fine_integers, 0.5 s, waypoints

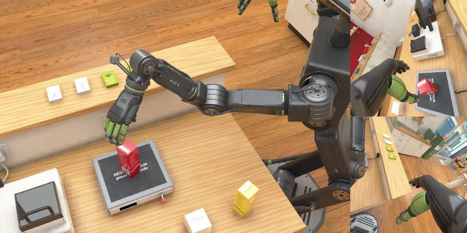R 292 49 1378, 0 0 -100, 100 0 0, 96, tips 15 -12 123, 21 106 124, 4 106 125, -13 107 122, -28 104 102. L 563 516 1201, -1 0 -100, -27 -96 0, 81, tips 15 2 125, 21 -95 125, 4 -95 125, -12 -96 121, -28 -96 106. Camera 147 1087 2080, 25 -59 -77, -92 -38 -1
29207,4925,137800,-22213,-22198,29,9600,1492,-1202,12307,2112,10563,12425,394,10632,12533,-1256,10667,12163,-2816,10435,10224,56317,51593,120054,-31103,4340,139,8145,1462,163,12453,2113,-9471,12548,383,-9493,12495,-1209,-9588,12150,-2789,-9632,10643

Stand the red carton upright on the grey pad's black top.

done
